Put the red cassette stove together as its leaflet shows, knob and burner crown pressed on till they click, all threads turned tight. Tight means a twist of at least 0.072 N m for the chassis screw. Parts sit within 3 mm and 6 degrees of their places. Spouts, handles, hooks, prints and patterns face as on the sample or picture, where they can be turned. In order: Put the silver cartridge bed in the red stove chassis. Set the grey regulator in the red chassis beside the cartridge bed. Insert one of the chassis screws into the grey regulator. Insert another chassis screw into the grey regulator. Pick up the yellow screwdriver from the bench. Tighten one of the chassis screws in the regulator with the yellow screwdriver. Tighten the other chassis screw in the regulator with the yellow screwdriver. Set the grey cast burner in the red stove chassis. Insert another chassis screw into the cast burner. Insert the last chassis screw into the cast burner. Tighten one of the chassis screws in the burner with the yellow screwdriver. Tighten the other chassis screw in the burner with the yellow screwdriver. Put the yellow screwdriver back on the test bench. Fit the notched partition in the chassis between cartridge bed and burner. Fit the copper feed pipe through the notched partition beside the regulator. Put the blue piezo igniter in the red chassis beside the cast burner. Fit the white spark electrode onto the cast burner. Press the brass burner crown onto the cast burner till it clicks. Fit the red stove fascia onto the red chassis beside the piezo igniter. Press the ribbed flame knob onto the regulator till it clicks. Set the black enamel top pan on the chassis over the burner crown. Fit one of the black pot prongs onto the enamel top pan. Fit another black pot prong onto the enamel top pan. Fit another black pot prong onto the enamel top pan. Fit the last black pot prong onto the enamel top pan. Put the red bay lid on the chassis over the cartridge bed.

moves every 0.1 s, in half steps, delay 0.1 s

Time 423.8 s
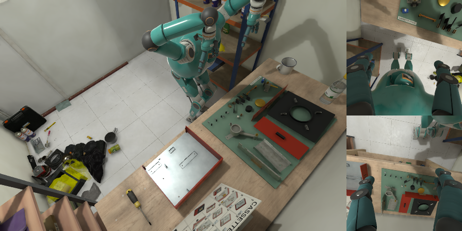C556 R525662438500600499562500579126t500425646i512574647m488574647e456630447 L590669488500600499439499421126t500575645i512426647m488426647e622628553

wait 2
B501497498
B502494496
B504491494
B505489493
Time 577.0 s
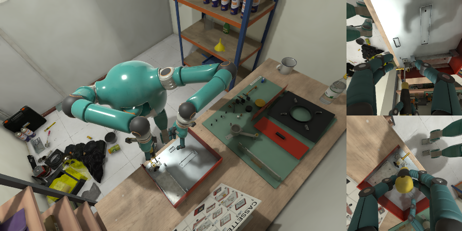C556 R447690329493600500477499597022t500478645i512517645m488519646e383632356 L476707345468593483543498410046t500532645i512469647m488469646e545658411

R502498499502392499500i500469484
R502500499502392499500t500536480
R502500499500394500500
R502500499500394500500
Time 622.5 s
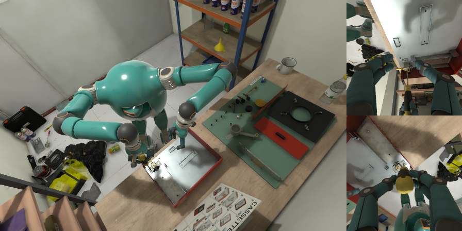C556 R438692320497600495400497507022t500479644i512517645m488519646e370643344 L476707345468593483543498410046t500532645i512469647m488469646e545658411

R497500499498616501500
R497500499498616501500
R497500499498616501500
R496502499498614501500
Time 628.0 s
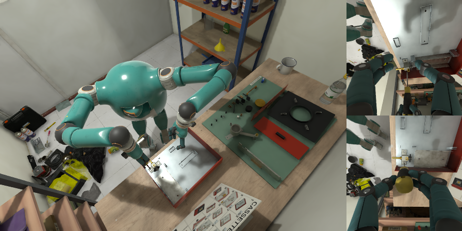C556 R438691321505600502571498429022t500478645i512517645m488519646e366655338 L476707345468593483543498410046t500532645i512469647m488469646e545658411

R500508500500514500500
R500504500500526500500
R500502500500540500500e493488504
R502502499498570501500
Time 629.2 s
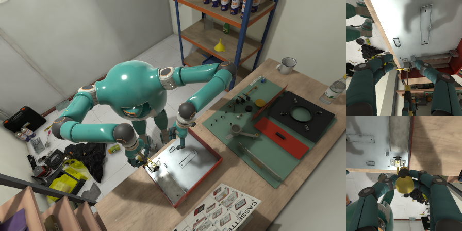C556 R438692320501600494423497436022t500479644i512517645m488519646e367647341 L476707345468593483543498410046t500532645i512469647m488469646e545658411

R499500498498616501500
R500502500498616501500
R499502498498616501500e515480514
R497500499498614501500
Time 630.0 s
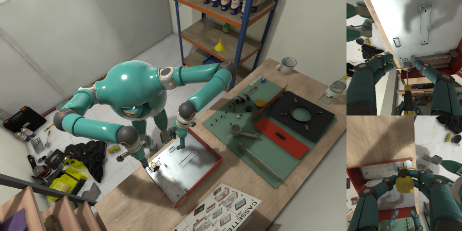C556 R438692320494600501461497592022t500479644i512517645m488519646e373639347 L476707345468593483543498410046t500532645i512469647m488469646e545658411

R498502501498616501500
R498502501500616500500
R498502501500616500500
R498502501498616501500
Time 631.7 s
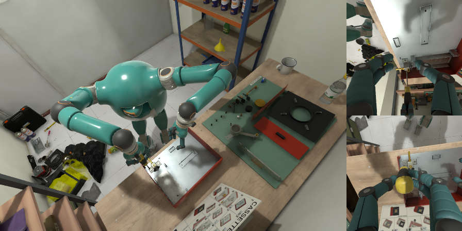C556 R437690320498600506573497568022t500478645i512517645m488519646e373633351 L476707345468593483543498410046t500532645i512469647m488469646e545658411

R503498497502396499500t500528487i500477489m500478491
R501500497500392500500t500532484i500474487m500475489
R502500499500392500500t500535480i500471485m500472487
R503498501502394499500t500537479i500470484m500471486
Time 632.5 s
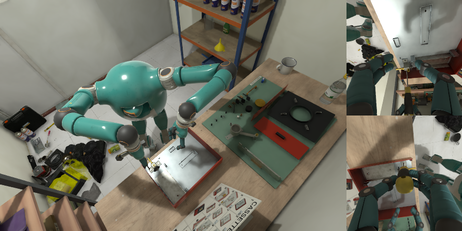C556 R438690320494600498429497570022t500479644i512517645m488519646e373640346 L476707345468593483543498410046t500532645i512469647m488469646e545658411

R500500500500392500500
R501500502500392500500
R501500502502394499500
R501500502502394499500
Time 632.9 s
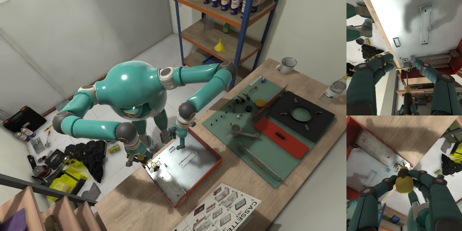C556 R438690320498600494400498496022t500479644i512517645m488519646e370643344 L476707345468593483543498410046t500532645i512469647m488469646e545658411

R501500502502392499500e489512491
R501500502500392500500
R499498503500392500500
R499498503502392499500
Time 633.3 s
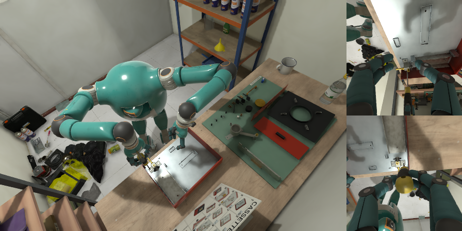C556 R438690320503600494434497425022t500479644i512517645m488519646e367647341 L476707345468593483543498410046t500532645i512469647m488469646e545658411

R498500501503392501500
R498500501500392500500
R498500501500394500500e496514493
R497500499502394499500
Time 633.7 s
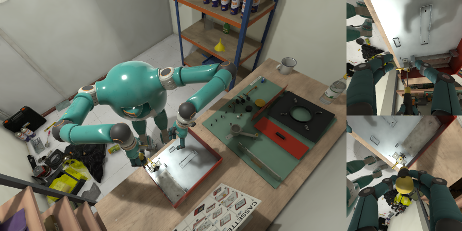C556 R438690321506600497500497400022t500479644i512517645m488519646e366651340 L476707345468593483543498410046t500532645i512469647m488469646e545658411

R500500500502392499500
R500502500500400500500
R500498500500438500500
R498500501500478500500
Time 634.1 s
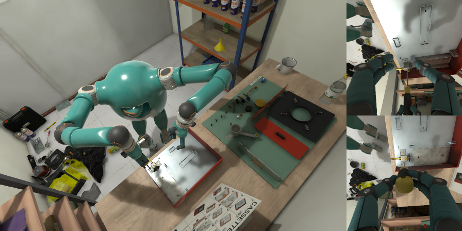C556 R438690321506600502569497428022t500479644i512517645m488519646e366655338 L476707345468593483543498410046t500532645i512469647m488469646e545658411

R500500500500496500500t500534482i500471486m500473488
Rt500529486i500476488m500477490
Rt500526489i500478491m500480492
hold
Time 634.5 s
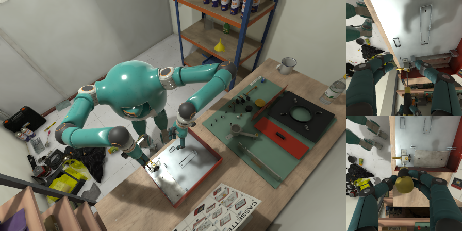C556 R438690321506600502571497429022t500478645i512517645m488519646e366655338 L476707345468593483543498410046t500532645i512469647m488469646e545658411

Ri500478490
hold
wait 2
R500500500501500502500
R498504501
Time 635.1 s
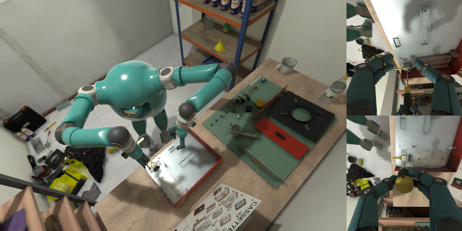C556 R438690321505600502571498429022t500478645i512517646m488519646e367655338 L476707345468593483543498410046t500532645i512469647m488469646e545658411

R500510500
R500510500500506500500
R500508500500514500500
R500504500500526500500
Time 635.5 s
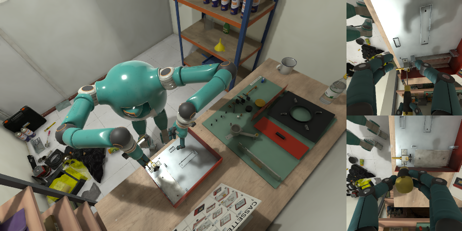C556 R438692321505600502567498426022t500478645i512517645m488519646e366655338 L476707345468593483543498410046t500532645i512469647m488469646e545658411

R500502500500540500500
R500502500498570501500e494482506
R502500499498600501500
R502500499498614501500t500529486i500477489m500478491
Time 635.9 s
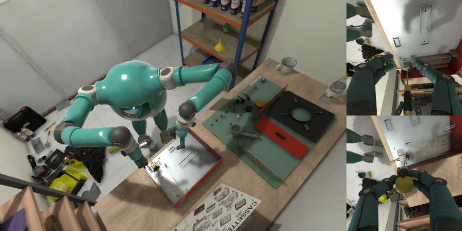C556 R438692321505600499522498402022t500478645i512517645m488519646e366652339 L476706345468593483543498410046t500532645i512469647m488469646e545657411

R502500499498616501500t500532483i500474487m500475489
R499500498499616498500t500535480i500471485m500472487
R499500498499616498500t500537479i500470484m500471486
R499500498498616501500e511474513
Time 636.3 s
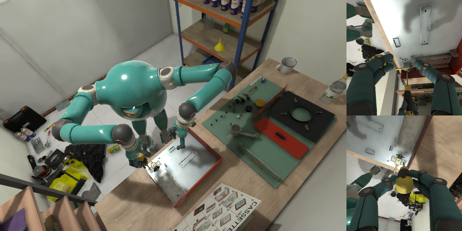C556 R438692320503600495439498421022t500479644i512517645m488519646e366649340 L476707345468593483543498410046t500532645i512469647m488469646e545658411

R502500499499616503500t500536480
R502500499498616501500
R499500498498616501500
R497500499498616501500
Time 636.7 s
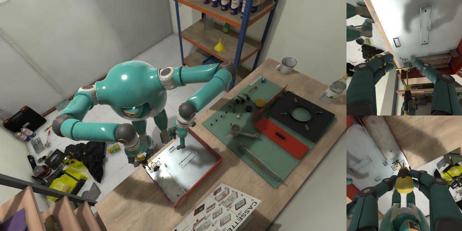C556 R438692320498600495400498496022t500479644i512517645m488519646e369644343 L476707345468593483543498410046t500532645i512469647m488469646e545658411

R497500499498616501500e513478515
R498500501498616501500
R498500501498616501500
R500500500500616500500
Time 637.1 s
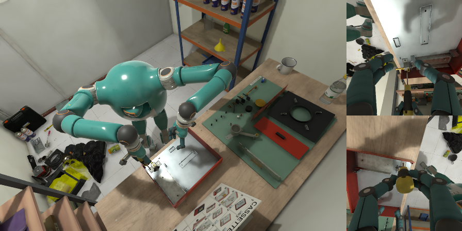C556 R437692320495600498433498575022t500479644i512517645m488519646e372641346 L476707345468593483543498410046t500532645i512469647m488469646e545658411

R498500501500614500500
R498500501498614501500
R498502501498616501500e504482511
R498502501498616501500
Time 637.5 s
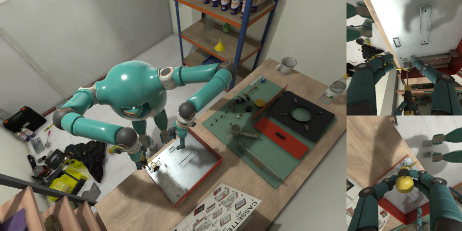C556 R437692320496600503514498599022t500479644i512517645m488519646e372638348 L476707345468593483543498410046t500532645i512469647m488469646e545658411

R498502501498616501500
R498502501500616500500
R498502501500608500500
R500502500500566500500
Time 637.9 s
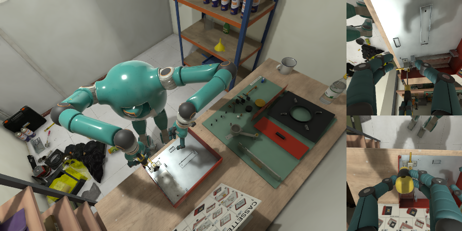C556 R437692320500600506584497554022t500479644i512517645m488519646e372634350 L476707345468593483543498410046t500532645i512469647m488469646e545658411

R500500500501524502500
hold
Rt500534482i500471486m500473488
Rt500529486i500475488m500477490
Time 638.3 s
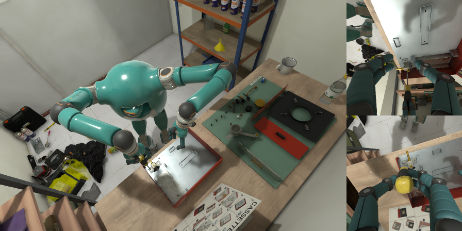C556 R437692320500600506589497545022t500479644i512517645m488519646e372634350 L476707345468593483543498410046t500532645i512469647m488469646e545658411

Rt500526489i500478490m500480492
R500500500500498500500
R500498500500492500500
R500494500500486500500
R500488500500482500500
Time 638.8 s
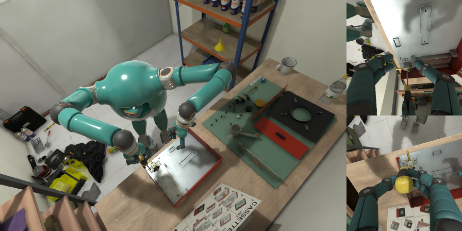C556 R437692320500600506587497550022t500478645i512517645m488519646e372634350 L476707345468593483543498410046t500532645i512469647m488469646e545658411

R500488500500474500500e506496504
R500492500500444500500
R502494499500412500500
R502498499502396499500t500529486i500477489m500478491
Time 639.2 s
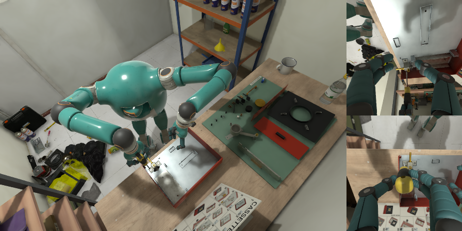C556 R437690320497600505559498581022t500478645i512517645m488519646e373635350 L476707345468593483543498410046t500532645i512469647m488469646e545658411

R501500497502392499500t500532483i500474487m500476489
R499500498500392500500t500535480i500471485m500473487
R500498500500394500500t500537479i500470484m500471486
R503498501503394501500
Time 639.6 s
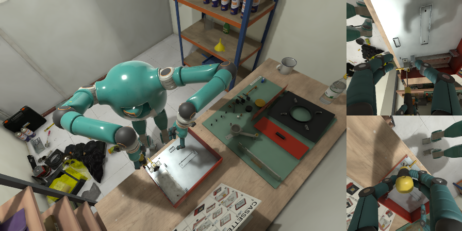C556 R437690320495600501482498598022t500479644i512517645m488519646e373639347 L476707345468593483543498410046t500532645i512469647m488469646e545658411

R503500501503392501500e499506496
R502500499502392499500
R502498499501394497500
R501500502502394499500
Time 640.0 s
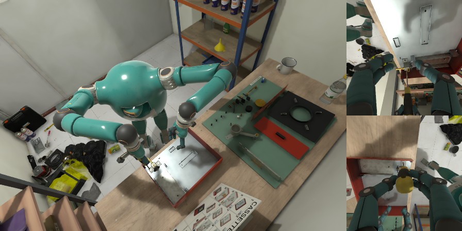C556 R438690320495600497416498554022t500479644i512517645m488519646e371641345 L476707345468593483543498410046t500532645i512469647m488469646e545658411

R501500502500392500500
R501500502500392500500
R500500500502392499500
R500498500502392499500
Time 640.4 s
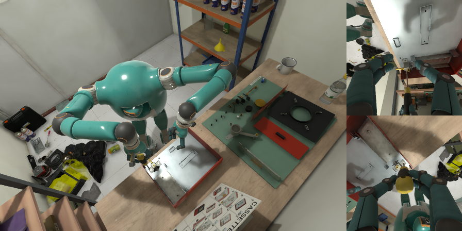C556 R438690320498600494401498486022t500479644i512517645m488519646e369644343 L476707345468593483543498410046t500532645i512469647m488469646e545658411

R501500502502392499500
R501500502500392500500e489512493
R501500502500392500500
R498498501502394499500
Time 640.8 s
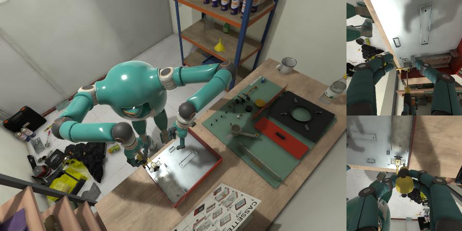C556 R438690320503600495451497413022t500479644i512517645m488519646e366648341 L476707345468593483543498410046t500532645i512469647m488469646e545658411

R498498501502394499500
R498500501500392500500
R500500500500392500500
R500500500502392499500
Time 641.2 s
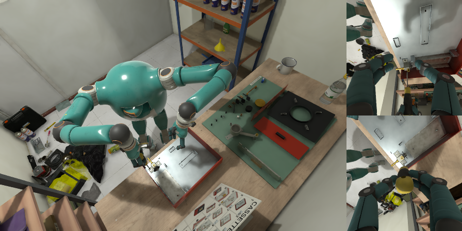C556 R438690320506600499530497405022t500479644i512517645m488519646e366653339 L476707345468593483543498410046t500532645i512469647m488469646e545658411

R498500501502400499500e505510496
R500500500500438500500
R500500500500478500500
Rt500534482i500471486m500473488
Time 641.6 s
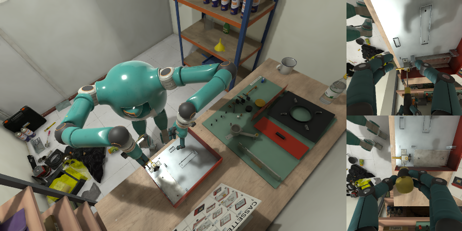C556 R438690320506600502570497429022t500479644i512517645m488519646e366654338 L476707345468593483543498410046t500532645i512469647m488469646e545658411

Rt500529486i500475488m500477490
Rt500526489i500478490m500480492
hold
hold
R503500501499500503500
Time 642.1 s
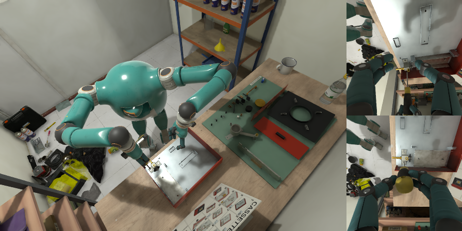C556 R438690321506600502570497429022t500478645i512517645m488519646e367654338 L476707345468593483543498410046t500532645i512469647m488469646e545658411

hold
R503506501
R502512499
R500512500500506500500
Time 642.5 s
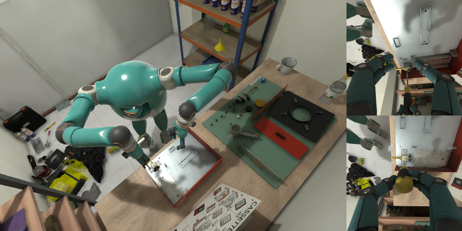C556 R438691321505600502570498429022t500478645i512517645m488519646e367655338 L476707345468593483543498410046t500532645i512469647m488469646e545658411

R500508500500514500500
R500506500500526500500t500529486i500477489m500479491
R499504498500540500500t500532484i500474488m500476490
R501504497500572500500t500535481i500471486m500473488
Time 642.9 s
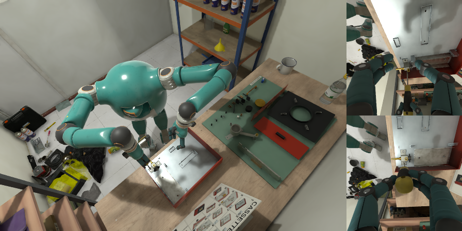C556 R438692321505600501563498422022t500478645i512517645m488519646e367655338 L476707345468593483543498410046t500532645i512469647m488469646e545658411

R501506497498600501500t500537479i500470485m500471487
R502504499498614501500
R499504498500616500500e501478508
R499504498500616500500
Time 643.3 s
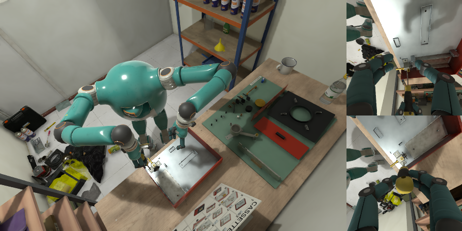C556 R438692320504600497489497401022t500479644i512517645m488519646e366651339 L476707345468593483543498410046t500532645i512469647m488469646e545658411

R499504498500618500500
R499506498500618500500
R499504498500618500500
R499506498499616503500e513480513
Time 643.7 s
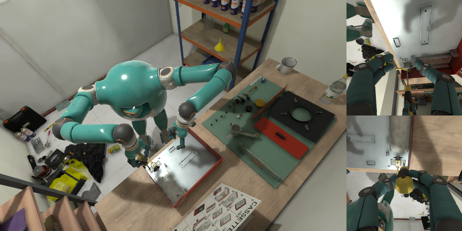C556 R438692320501600495417498444022t500479644i512517645m488519646e368647341 L476707345468593483543498410046t500532645i512469647m488469646e545658411

R499506498499616503500
R497506499498618501500
R497506499500618500500
R497506499500616500500e510482511
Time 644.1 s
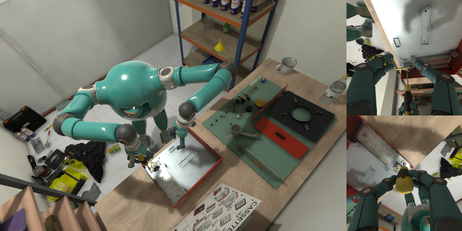C556 R438692320497600496404498528022t500479644i512517645m488519646e370643344 L476707345468593483543498410046t500532645i512469647m488469646e545658411

R497506499498616501500
R498506501498618501500
R498506501500618500500
R498506501500618500500
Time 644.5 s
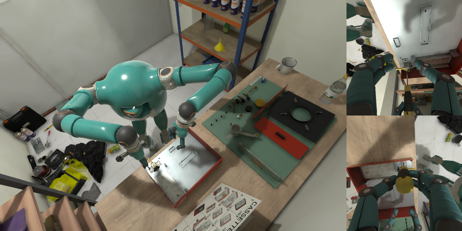C556 R437692320495600500460498592022t500479644i512517645m488519646e372640346 L476707345468593483543498410046t500532645i512469647m488469646e545658411

R498506501498616501500
R499506503499616503500e502480514
R501506502500618500500
R501500502498618501500
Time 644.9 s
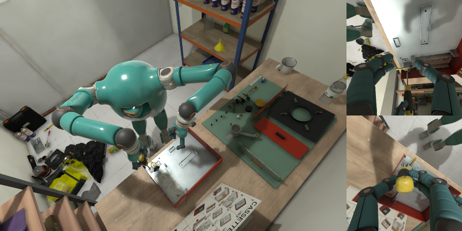C556 R437693320497600504545498589022t500479644i512517645m488519646e372636348 L476707345468593483543498410046t500532645i512469647m488469646e545658411

R499500503498608501500t500533483i500472486m500474488
R500502500500566500500
R499500498500524500500t500528487i500477489m500478491
Rt500531484i500474487m500475489
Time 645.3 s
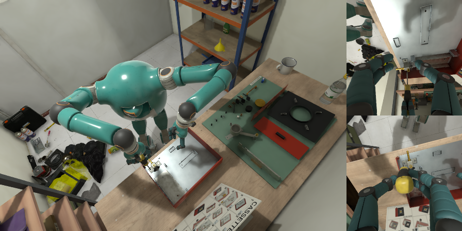C556 R437693321500600505589497546022t500479644i512517645m488519646e371634350 L476707345468593483543498410046t500532645i512469647m488469646e545658411

Rt500535481i500471485m500472487
Rt500536479i500470484m500471486
hold
R500502500500508500500t500536480
R501502502500544500500
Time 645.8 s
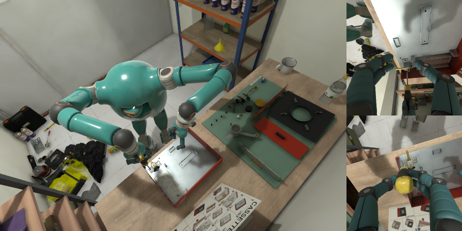C556 R437693321501600505590497544022t500479644i512517645m488519646e371633350 L476707345468593483543498410046t500532645i512469647m488469646e545658411

R501500502498582501500
R502502499498600501500e506474523
R502502499498598501500
R500500500501562502500
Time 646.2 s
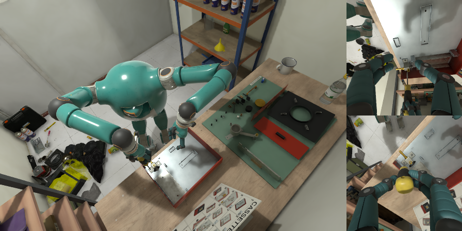C556 R438693321503600503598497479022t500479644i512517645m488519646e372629354 L476707345468593483543498410046t500532645i512469647m488469646e545658411

hold
R499502498500506500500
hold
hold
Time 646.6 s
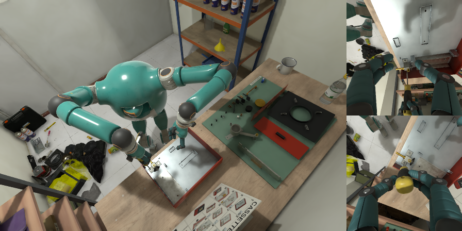C556 R438693321504600504595498469022t500479644i512517645m488519646e372628355 L476707345468593483543498410046t500532645i512469647m488469646e545658411

R500498500500494500500
R500492500500486500500
R500488500500484500500
R500484500500476500500
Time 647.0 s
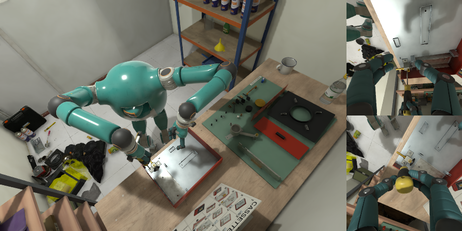C556 R438692321503600504597497476022t500479644i512517645m488519646e372628354 L476707345468593483543498410046t500532645i512469647m488469646e545658411

R498488501501444502500t500534482i500472486m500473488
R500496500503410501500t500529486i500476489m500477491
R500498500502394499500t500528487i500477489m500478491
R499500498502390499500t500531484i500474487m500475489
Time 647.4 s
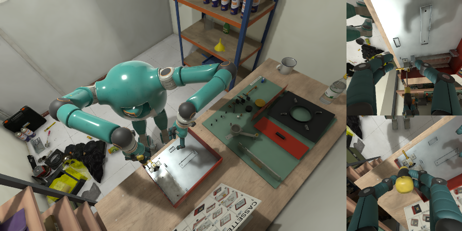C556 R438690321501600505593498536022t500479644i512517645m488520646e372632351 L476707345468593483543498410046t500532645i512469647m488469646e545658411

R499500498502390499500t500535481i500471485m500472487
R500500500502390499500t500536479i500470484m500471486
R499500498500392500500
R499500498500392500500t500536480e503512491
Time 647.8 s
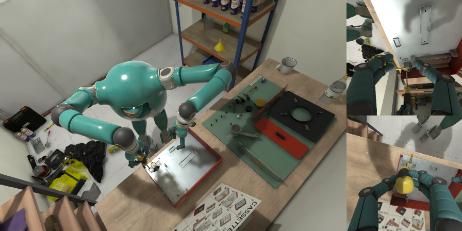C556 R437690320497600503537498593022t500479644i512517645m488519646e372637348 L476707345468593483543498410046t500532645i512469647m488469646e545658411

R502500499502390499500
R502500499503390501500
R502500499503390501500
R502498499502390499500
